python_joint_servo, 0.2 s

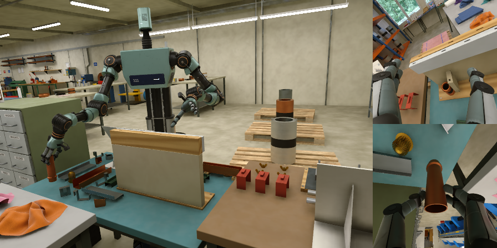R joints 28 11 64 -18 -91 -1, 559 -443 164, -2 -47 -88, 100 -9 3, 31, tips 0 -25 145, 12 23 147, -12 24 147. L joints -16 36 130 16 -42 76, 535 287 366, 91 -14 -39, -34 -79 -52, 126, tips 0 75 145, 12 -74 147, -12 -74 147. Torso joints 817. Base. Camera 1694 485 614, -96 -15 -23, -14 99 -6
right.servo_j([0.493, 0.197, 1.126, -0.318, -1.594, -0.011])
right.gripper.move(0.031)
right.move_thumb(0.000, -0.025, 0.145)
right.move_index(0.012, 0.023, 0.147)
right.move_middle(-0.012, 0.024, 0.147)
left.servo_j([-0.272, 0.624, 2.267, 0.286, -0.739, 1.333])
left.gripper.move(0.126)
left.move_thumb(0.000, 0.075, 0.145)
left.move_index(0.012, -0.074, 0.147)
left.move_middle(-0.012, -0.074, 0.147)
torso.move(0.817)
base.move(0.000, 0.000, 0.000)

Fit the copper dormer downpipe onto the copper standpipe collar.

right.servo_j([0.521, 0.195, 1.186, -0.332, -1.581, -0.056])
right.gripper.move(0.017)
right.move_thumb(0.000, 0.000, 0.135)
right.move_index(0.012, 0.003, 0.140)
right.move_middle(-0.012, 0.003, 0.140)
